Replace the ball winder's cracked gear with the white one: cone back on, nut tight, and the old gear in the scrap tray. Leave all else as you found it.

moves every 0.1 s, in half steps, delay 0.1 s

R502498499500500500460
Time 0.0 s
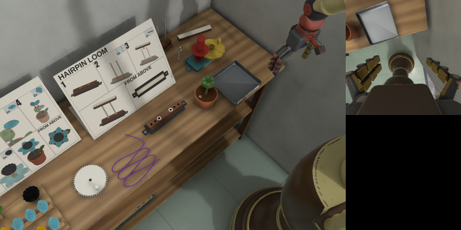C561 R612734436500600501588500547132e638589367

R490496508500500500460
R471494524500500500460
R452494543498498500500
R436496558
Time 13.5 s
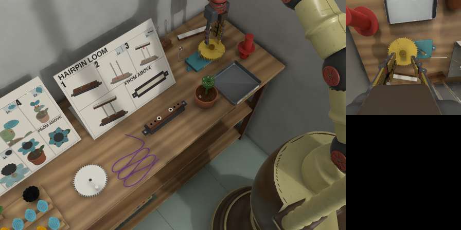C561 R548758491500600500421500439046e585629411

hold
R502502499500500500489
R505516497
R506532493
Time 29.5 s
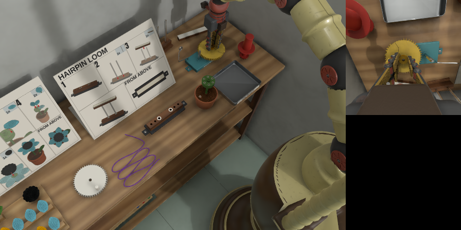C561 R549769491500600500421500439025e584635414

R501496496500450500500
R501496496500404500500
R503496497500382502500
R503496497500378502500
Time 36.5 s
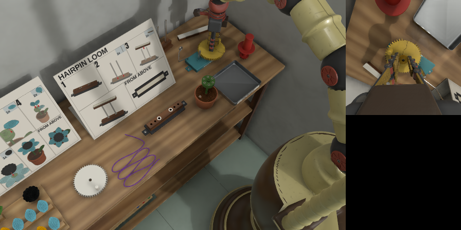C561 R549769491501600500500500400024e584635413

R503496497498378501500
R503496497498378501500
R503496497498380501500
R503496497498380500500
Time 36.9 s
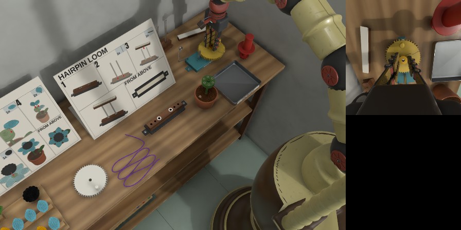C561 R549769491500600501578500438024e584635413

R503496497498378500500
R503496497498378500500
R503496497498380500500
R503496497498380500500
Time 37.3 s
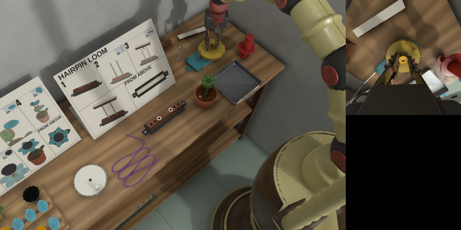C561 R549769491500600501597500523024e584635413

R502496499498380500500
R502496499498380500500
R502496499498378500500
R502496499498378501500
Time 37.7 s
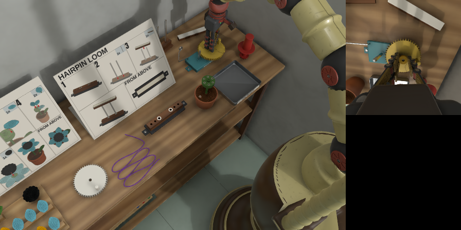C561 R549769491500600501544499590024e584635413

R502496499498380501500
R502496499500380502500
R502496499500378502500
R502496499500378500500
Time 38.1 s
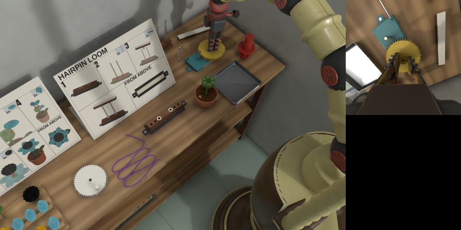C561 R548769491500600500457500590024e584636413

R502496499500380500500
R502496499500380502511
R502496499500380502500
R504496499500388500500
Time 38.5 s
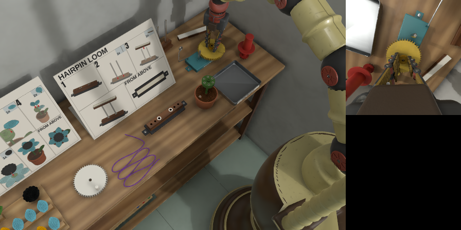C561 R549769491500600500406500533024e584636413

R502496499500428500500
R502494499
R502496499500496502500
hold
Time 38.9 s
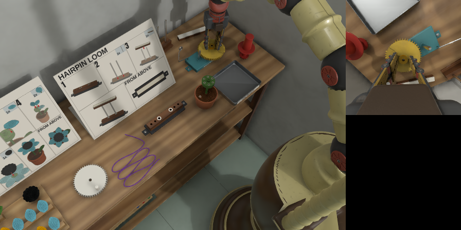C561 R549768491500600500402500480035e584636413

hold
Re491502510
hold
hold
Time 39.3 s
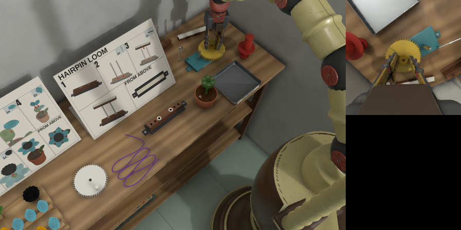C561 R549769491500600500402499480035e584635414

hold
R503496497500550500500
R502496499500600498500
R502496499500618498500
